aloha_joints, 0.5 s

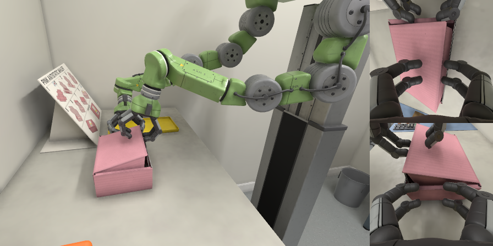R joints 8 36 24 16 90 -111 18, 615 -67 61, -4 82 -56, 100 5 0, 42, tips 18 -29 131, 18 29 131, -18 29 131, -18 -29 130. L joints -22 -1 63 45 29 -111 60, 587 28 100, 31 1 -95, -95 -6 -31, 37, tips 18 29 131, 18 -24 129, -18 -25 129, -18 28 130. Torso joints 762. Base. Camera 598 630 410, -26 -89 -39, -97 25 7
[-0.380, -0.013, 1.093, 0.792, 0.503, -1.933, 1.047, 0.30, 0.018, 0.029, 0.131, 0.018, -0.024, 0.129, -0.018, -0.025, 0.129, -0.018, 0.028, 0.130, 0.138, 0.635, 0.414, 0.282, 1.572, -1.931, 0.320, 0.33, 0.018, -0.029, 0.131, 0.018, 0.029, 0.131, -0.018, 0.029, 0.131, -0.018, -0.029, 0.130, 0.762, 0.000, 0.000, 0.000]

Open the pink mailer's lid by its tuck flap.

[-0.375, 0.023, 1.102, 0.767, 0.519, -1.963, 1.055, 0.28, 0.018, 0.028, 0.131, 0.018, -0.023, 0.130, -0.018, -0.023, 0.129, -0.018, 0.024, 0.130, 0.135, 0.659, 0.370, 0.277, 1.553, -1.913, 0.295, 0.38, 0.018, -0.029, 0.132, 0.018, 0.035, 0.134, -0.018, 0.029, 0.131, -0.018, -0.029, 0.131, 0.761, 0.000, 0.000, 0.000]
